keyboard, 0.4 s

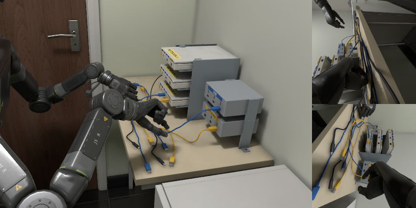R 47 468 742, 78 62 -10, 18 -7 98, 12, tips 15 27 125, 15 66 125, 6 43 74, -10 40 66, -21 39 59. L -66 565 1129, 72 62 32, -48 11 87, 0, tips 12 -39 125, 15 -59 127, 7 -44 69, -10 -40 62, -21 -40 56. Base. Camera 576, 2 46 89, 100 -4 0

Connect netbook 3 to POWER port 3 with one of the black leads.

L> r10 thumb 0 2 1 index -1 -4 2 middle 0 0 -3 ring 0 -1 -2 little -1 -1 -2
